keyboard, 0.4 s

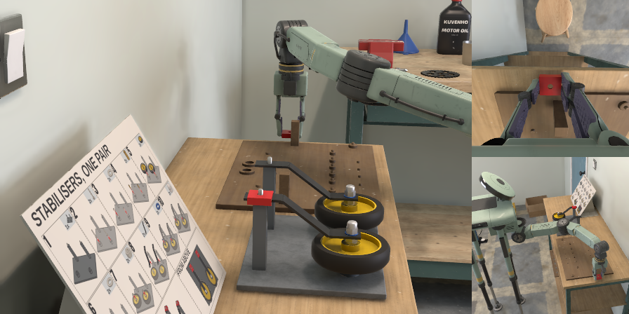R 141 512 1866, 0 100 0, 99 0 -12, 37. Base. Camera 551, 0 30 95, 100 0 0

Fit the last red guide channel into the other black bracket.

> a22 r74 s30 x10
